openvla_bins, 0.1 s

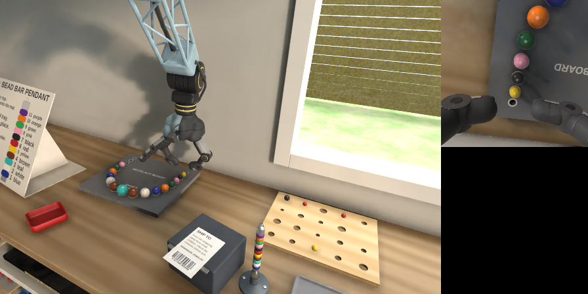R -113 58 830, -9 88 46, -95 -21 23, 32, tips 0 -29 158, 30 124 158, 0 26 160, -30 123 158. Camera 480, 3 -90 -44

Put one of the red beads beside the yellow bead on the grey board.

140 128 116 131 128 127 53 128 128 128 128 128 128 128 128 128 128 128 128
